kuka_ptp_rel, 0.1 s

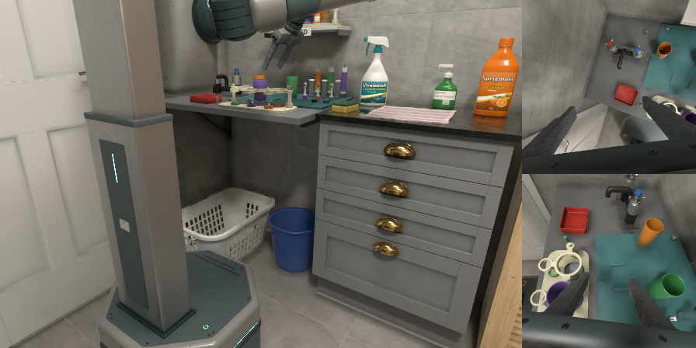R joints 107 38 -103 113 -73 47 -8, 576 -20 1033, 11 58 -81, 98 -20 -1, 77. L joints 158 28 -127 95 130 -103 70, 498 262 1335, 7 31 -95, 42 -87 -25, 128. Torso joints 666. Base. Camera -654 -836 1093, 76 55 -35, 58 -81 -1

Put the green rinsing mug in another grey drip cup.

R: PTP_REL {A1 -0.76, A2 -0.70, A3 -0.14, A4 -2.93, A5 -0.59, A6 -1.37, A7 0.28}
